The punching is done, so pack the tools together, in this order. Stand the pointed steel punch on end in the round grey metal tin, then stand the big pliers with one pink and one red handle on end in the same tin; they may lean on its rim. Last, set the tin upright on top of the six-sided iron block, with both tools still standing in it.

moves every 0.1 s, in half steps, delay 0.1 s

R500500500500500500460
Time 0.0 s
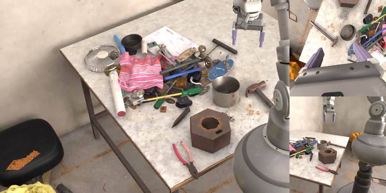C542 R580768614500600500403500525094e586657548

R492508498502502500460
R478522494504504498460
R454542487508506496500
R432562483512510492460
R416578478516512492476
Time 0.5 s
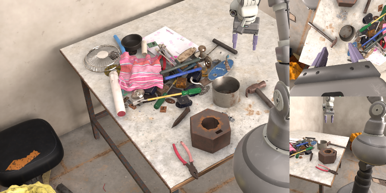C542 R576772613501600503404500527056e584658548

R406588476518514490500
R405590474520514490500
R403590474520514490500
R403590474520514492500
R402590476520516492500
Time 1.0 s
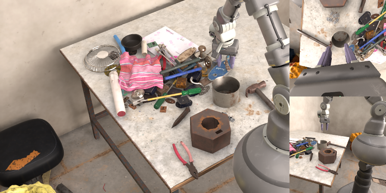C542 R557791608509599515407503537043e565664550

R404592476520516490500
R403590474520514490500
R403590474520514490500
R405590474520514490500
R405590474520514490500
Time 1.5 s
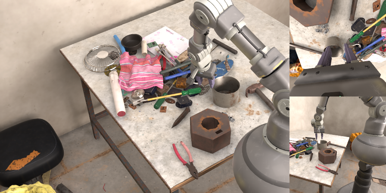C542 R537810602517595527412503548043e536680544

R405590474518514490500
R405588474518514492500
R407588474518514492500
R416578476518512492500
R432564481514510494500
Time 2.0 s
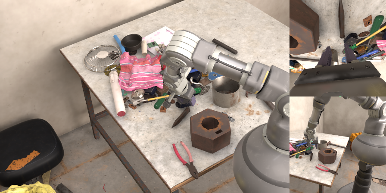C542 R517829597526589536418501557043e512705529

R456542487510506496500
R478522494
hold
hold
hold
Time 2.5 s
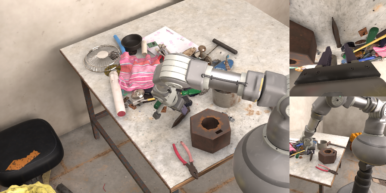C542 R510836595530587540420500560043e506719520

R500502500
R500514500
R500532502500502500500
R502552502
R504564502
R502558502
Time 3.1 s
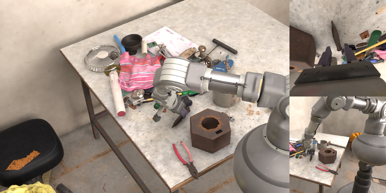C542 R510843595531587540420500561043e506726521

R502544500
R500524500
hold
hold
hold
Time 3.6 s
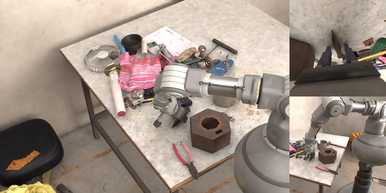C542 R510849595530587540420500561043e506731522

R502500500500500500460
R502500500500500500460
R500500500500500500460
hold
R500500498500500500479
hold
R500496498
R500478500498500500500
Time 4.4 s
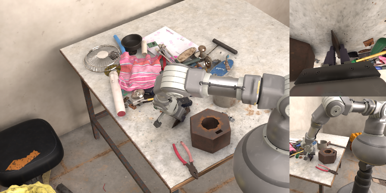C542 R510849595530586540420500561019e506731522

R500454500494498502500
R498418498486494506500
R498390496478488510500
R502376498468484513500
R512378500462482513500
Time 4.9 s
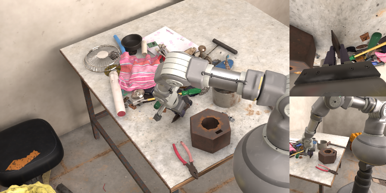C542 R510836595526591534418502557019e511711528

R532396511460480515500
R550412519460480515500
R569428529460478517500
R583440538458478517500
R595452542458478517500
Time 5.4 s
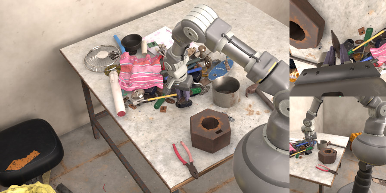C542 R518817598513599509410508543019e535689550

R601458546458480517500
R607464546460480517500
R611468548460480517500
R613474548460480517500
R613478548458480517500
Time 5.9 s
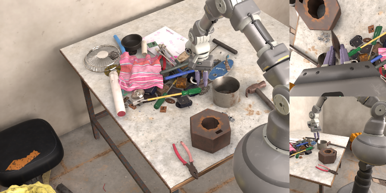C542 R537810606503599483404508528019e557687566

R609484546458480517500
R601490542460480517500
R581504534464482515500
R560516523470484511500
R534516511482490508500
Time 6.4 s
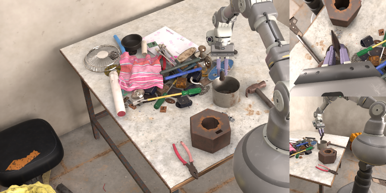C542 R558807616496589455401502512019e577701579

R516510504
hold
hold
hold
R500516498
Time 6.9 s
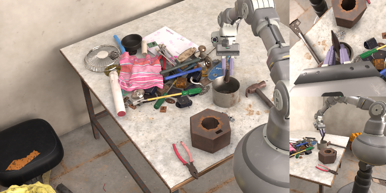C542 R563810617496585448400500508019e580708582

R500536498
R500570496
R500594496
R500604494
R500598494500500500500
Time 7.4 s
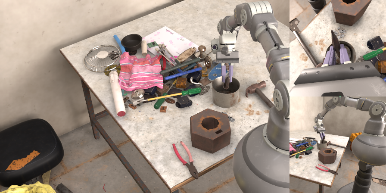C542 R563821617496585447400500508019e579716584

R500576496
R500552496
R500528498
hold
hold
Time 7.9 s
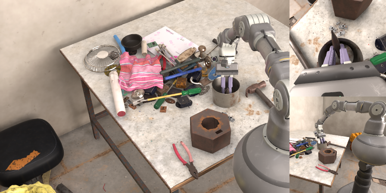C542 R563835616496585447400500508019e579729585

hold
R500502500500500500510
R500502500500500500508
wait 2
R500496500
R500480510
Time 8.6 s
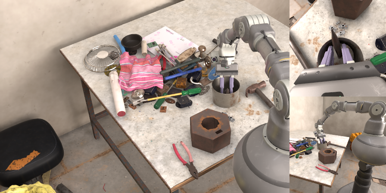C542 R563835616496585447400500508029e579730585

R502458522500500500540
R503430536502500500540
R503414540502498500540
R498416524504496500540
R486430496506494500540
